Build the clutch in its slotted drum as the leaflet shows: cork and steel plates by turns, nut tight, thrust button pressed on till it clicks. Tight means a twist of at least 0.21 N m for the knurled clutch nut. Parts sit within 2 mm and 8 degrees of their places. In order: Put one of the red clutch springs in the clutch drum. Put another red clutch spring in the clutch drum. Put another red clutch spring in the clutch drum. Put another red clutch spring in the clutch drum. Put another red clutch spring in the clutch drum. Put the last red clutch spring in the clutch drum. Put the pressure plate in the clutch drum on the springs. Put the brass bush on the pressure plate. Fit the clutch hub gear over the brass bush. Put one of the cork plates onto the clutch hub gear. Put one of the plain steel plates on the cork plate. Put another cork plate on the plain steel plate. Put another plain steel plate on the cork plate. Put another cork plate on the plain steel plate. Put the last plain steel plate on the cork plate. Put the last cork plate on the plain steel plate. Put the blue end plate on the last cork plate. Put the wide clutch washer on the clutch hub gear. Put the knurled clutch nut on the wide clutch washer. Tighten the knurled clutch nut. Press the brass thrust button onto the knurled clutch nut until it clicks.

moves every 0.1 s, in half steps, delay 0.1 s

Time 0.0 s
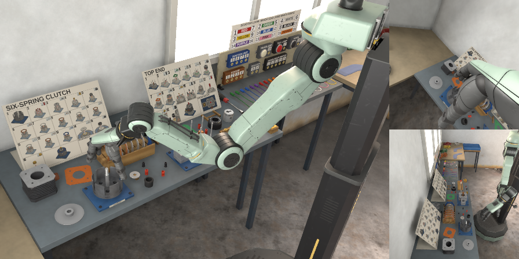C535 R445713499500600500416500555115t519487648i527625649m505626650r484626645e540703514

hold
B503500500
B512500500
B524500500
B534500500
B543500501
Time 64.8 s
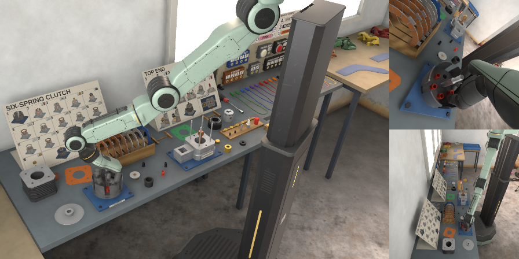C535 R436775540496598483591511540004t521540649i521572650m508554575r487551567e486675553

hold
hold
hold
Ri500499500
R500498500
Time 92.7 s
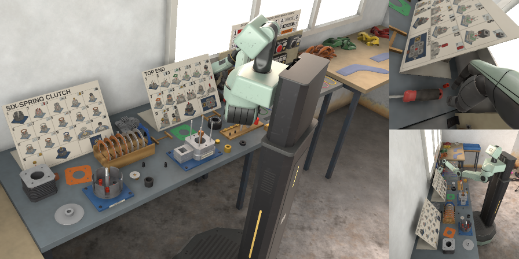C535 R549775759500598522400502495009t520536648i521577649m508553589r487548579e569727668

R464516497t500501500i500499500
R471512494502498500500t500499500i500501500
R486508495
hold
hold
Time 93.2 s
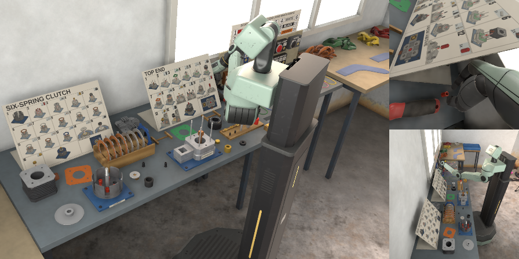C535 R542778758500597523400502492011t520535648i521578650m508553589r487548580e565731668

R498506500t500501500i500499500
R498514498
R498522498t500505499i500495499m500500498r500500498
R500524500t500501500i500499500m499500501r500500501
R502520500t500502500i500498500m499500500r500500499
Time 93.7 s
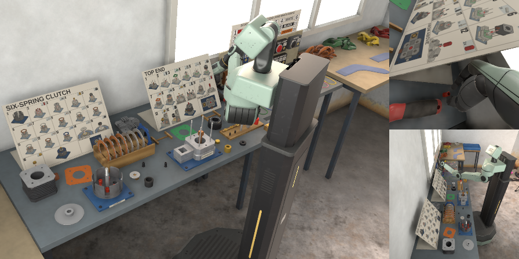C535 R541781758500597523400502492009t520536648i521576650m508553589r487549579e565731667

R502512500t500498501i500502501m500500502r500500501
R500506500t500501500i500499500m501500500
Rt500499500i500501500m500500501
hold
Rt500501500i500499500
R500500498t500504500i500496500
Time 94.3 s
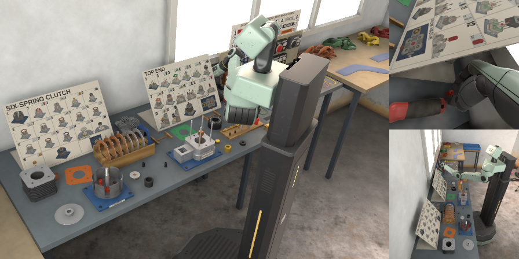C535 R542784758500597523400502492008t520537648i521576650m508553590r487549580e565732667

hold
Rt500504500i500496500
Rt500503500i501496500
Rt500503500i501496500
Rt500501500i500498500m500500499
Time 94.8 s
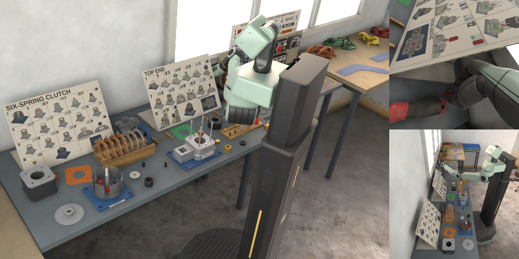C535 R542784758500597523400502492002t520541649i521571650m508553590r487549580e565732667

Rt500505498i500495498m500500498r500500498
Rt501509497i501492497m500499496r500500496
Ri501492497
Rt501510497i501491497m500500496r500500496
Rm500500496r500500497
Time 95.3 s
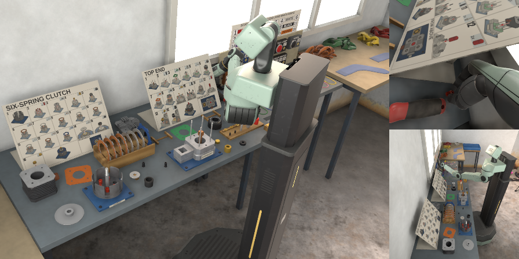C535 R542784758500597523400502492000t520542648i521570650m508552586r487549576e565732667

Rm500500496r500500497
Rm500500496r500501497
hold
R500496500m500500496r500501497
R500484500
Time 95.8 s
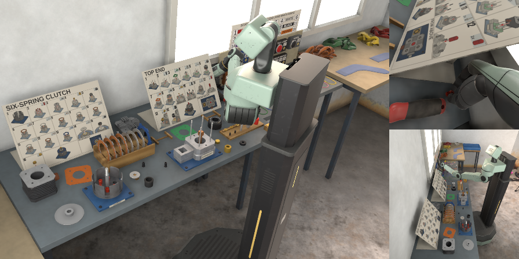C535 R542784758500597523400502492000t519542648i521570650m508552581r487549572e565732667

R502468500m500500497r500501497
R510462503498504500500m500501497
R521462508496506502500
R533466507496508502500m500501498r500501499
R543468507498508502500
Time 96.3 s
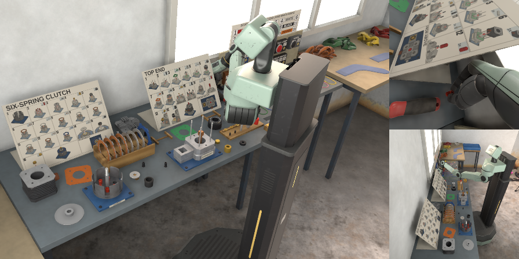C535 R545776759500598521400501495000t519542648i521570650m508553576r487551568e568727669

R548474500498508502500
R552476496498508500500
R548484494498506498500
R534488497498504500500
R518494499
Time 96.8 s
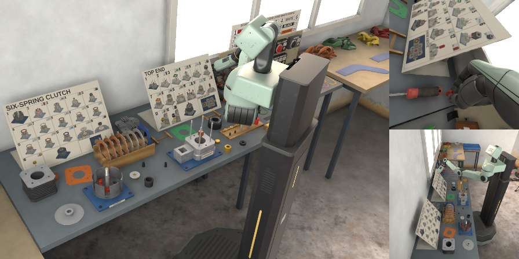C535 R557770759500598520400500501000t519542648i521570650m508554576r487551568e574725668

hold
hold
R500498500
R500494500
R500486498e500490500
R500478498t502509498e498480500
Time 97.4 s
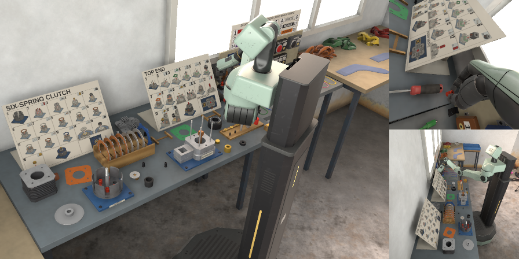C535 R559769759500598519400500502000t519542648i521570650m508554576r487551568e575724668

R500470500e500470500
R500464500e500466500
R500456500e500462500
R500452500e500458500
R500458500e498460500
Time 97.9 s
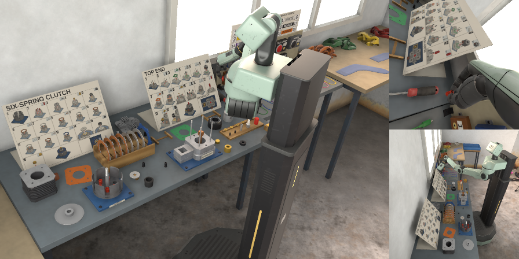C535 R559758759500598519400500502001t520542648i521570650m508554576r487551568e575713669

R500462500e498462500
R498466500e498466500
R498466500e498466500
R500466498e500466500
R500462498e500462500
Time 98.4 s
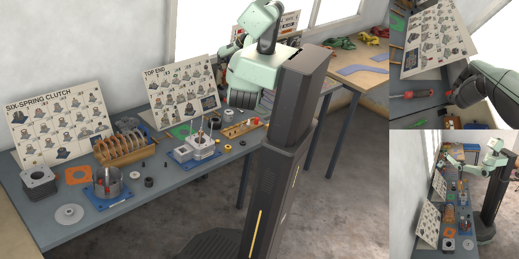C535 R559748759500598519400500502001t520542648i521570650m508554576r487551568e575703669

R500460500e500458500
R500458500e500458500
R500460500e500460500
R500462500e500462500
R500462500e500464500
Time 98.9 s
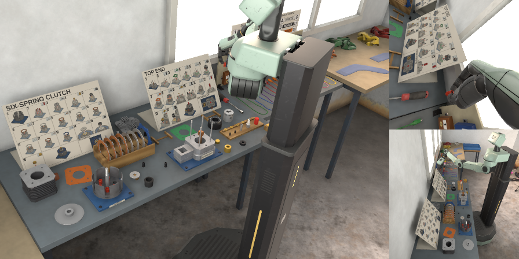C535 R559737759500598519400500502001t520542648i521570650m508554576r487551568e575692669

R500462500e500464500
R500466498e500466500
R500462498e500462500
R500458500e500458500
R500460500e500460500
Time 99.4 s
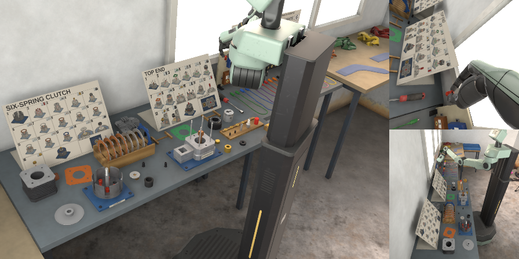C535 R559726759500598519400500502001t520542648i521570650m508554576r487551568e575681669

R500462500e500462500
R500464500e500464500
R500462500e500464500
R500464498e500466500
R500462500e500462500
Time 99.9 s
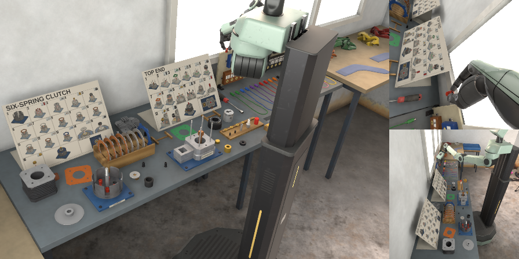C535 R559715759500598519400500502001t520542648i521570650m508554576r487551568e575671669

R500464500e498462500
R500464500e498464500
R500466498e498466500
R500464498e498462500
R500464500e498460500
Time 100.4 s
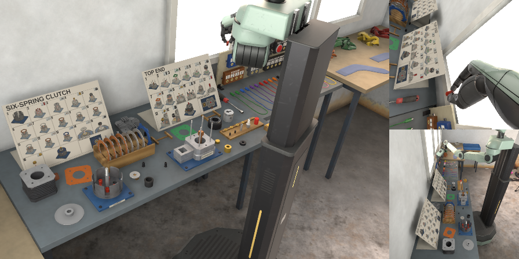C535 R559706758500598519400500502001t520542648i521570650m508554576r487551568e575661668

R500470500e498464500
R498478500e498474500
R498488500e498486500
Re500494500
hold
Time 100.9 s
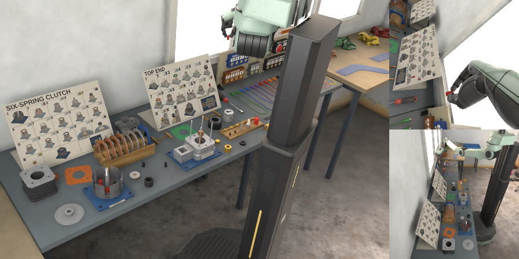C535 R559700759500598519400500502001t520542648i521570650m508554576r487551568e575655668

hold
R500476498
R500450498
R495436492
R488440481500502500500
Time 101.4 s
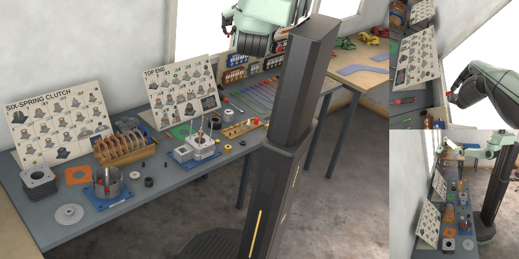C535 R559693758500598519400500502001t520542648i521570650m508554576r487551568e575653669

R480470472500506502500
R473500464500506502500
R471514458500506502500
R468516454500506502500
R464520447500508504500
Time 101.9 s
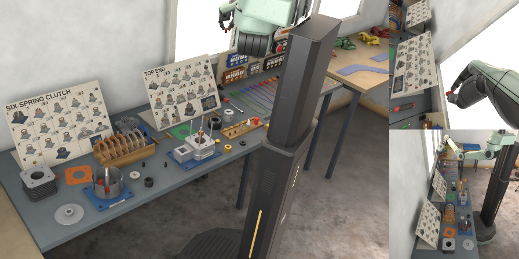C535 R554688751500598521400499507001t520542648i521570650m508554576r487551568e572667665

R459520439500510504500
R454524431500510504500
R450526428500510504500
R446528422500510504500
R441530418500512504500
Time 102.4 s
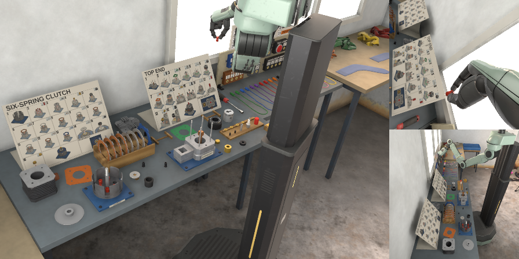C535 R540694731499597523402495517001t520542648i521570650m508554576r487551568e565694649

R441532417500514506500
R441530415500512506500t502510497i501492498
R443530414498512504500
R443530416498512504500
R443530416498512502500
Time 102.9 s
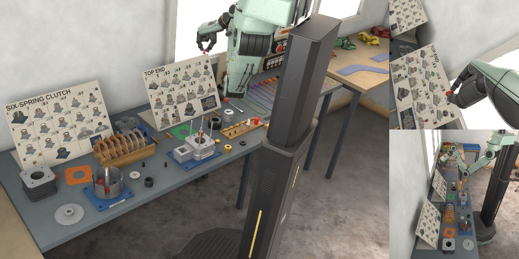C535 R524703708498597525405491530000t520543648i521570650m508554576r487551568e556712628

R443530416498512502500
R445528414496512500500
R447528414496512498500
R447528414496512498500
R447528412494512498500
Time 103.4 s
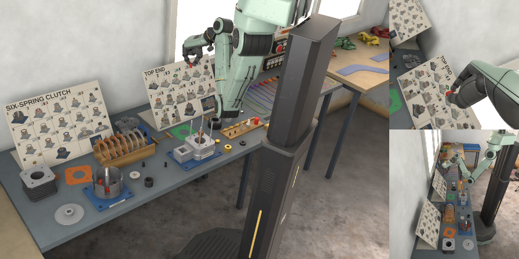C535 R509711684501597523409491541000t520543648i521570650m508554576r487551568e549723606

R449528412492512499500
R449528414492512497500
R449528414492512497500
R449528414492512497500
R449526414494512496500
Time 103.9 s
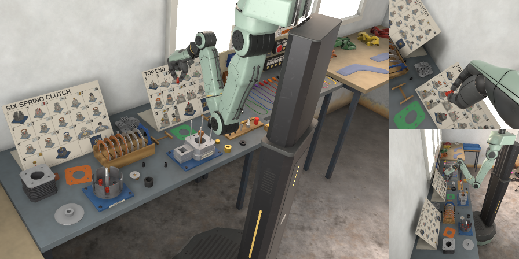C535 R494719659507599516415497553000t520543648i521570650m508554576r487551568e547727588

R451526416494512498500
R453526418494512498500
R453526420494512498500
R455526419494510500500
R457526419496510502500
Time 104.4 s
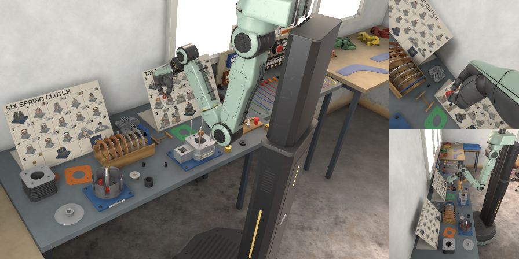C535 R482725637511599511422502562000t520543648i521570650m508554576r487551568e549729578

R459524419498512502500
R459524419498510502500
R459524419498510504500
R461524421500510506500
R463522421502510506500
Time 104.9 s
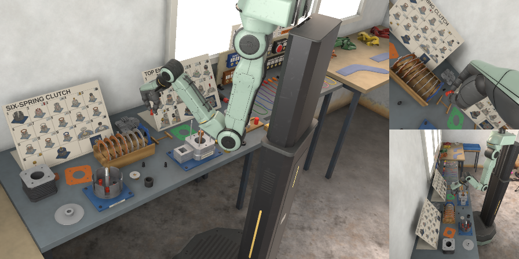C535 R471732615510599508429501570000t520543648i521570650m508554576r487551568e553729573

R463524419502510506500
R461526413502510506500
R461526411502512506500
R458526409502512506500
R458526407503512508500
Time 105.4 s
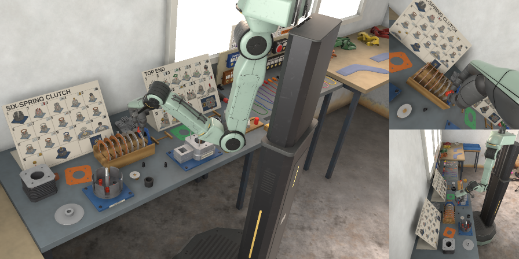C535 R459740589505599512438493578000t520543648i521570650m508554576r487551568e550729570

R458526407501512508500
R458526407500510506500
R458526407502510506500
R461530411502512506500
R463538421502510506500
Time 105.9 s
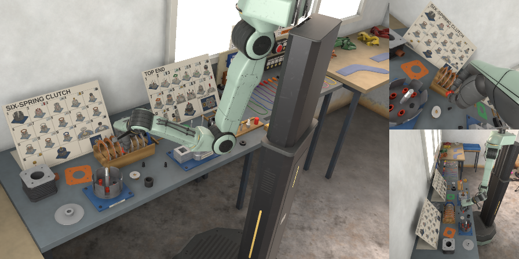C535 R448747565500599516447487584000t520543648i521570650m508554576r487551568e540727564

R473548440500508504500
R488560473
R498564496
R502562502
R500556502
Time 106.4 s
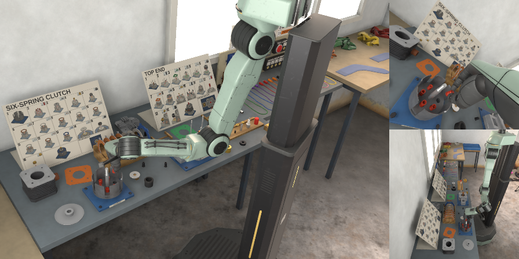C535 R442761552499598517453484587000t520543648i521570650m508554576r487551568e535726559

R500548500
R500534500
R502516502
hold
R500498500t501508498i501490497
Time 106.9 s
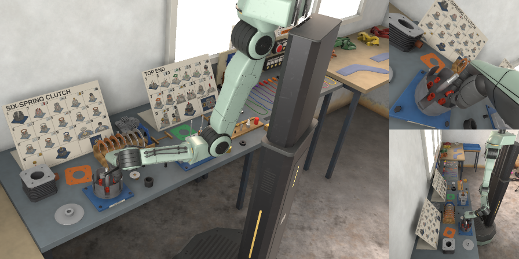C535 R442772552499599517453485587000t520543648i521570650m508554576r487551568e536726560

hold
hold
R498502500
R498506502
R500506502
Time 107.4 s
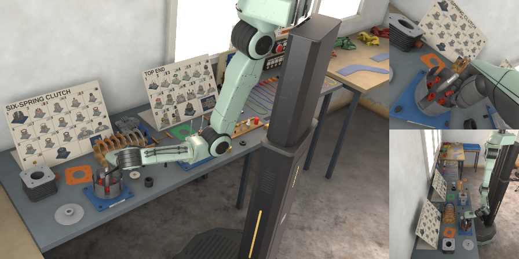C535 R442772552499599517453485587001t520542648i521570650m508554575r487551568e536726560

R500506500
R502504500
R504504500502500500500
R502504500
R500506500
